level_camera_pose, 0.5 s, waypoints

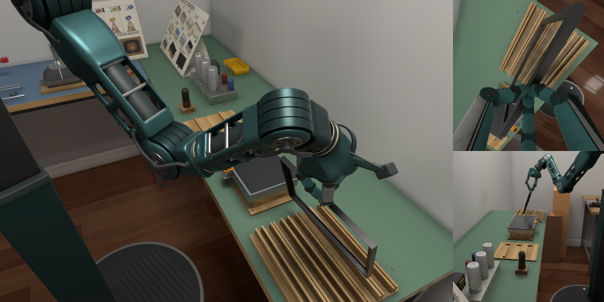R 178 429 383, 18 98 12, -88 21 -42, 0, tips 0 -10 151, 4 2 152, -6 4 152. Base. Camera 643, -1 64 77, 100 1 0
R545607346518598512412521458000t500500500i500500500m500500500 B500500500

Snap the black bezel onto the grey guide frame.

R533604359548582531426557464031t500521486i468481471m531482472
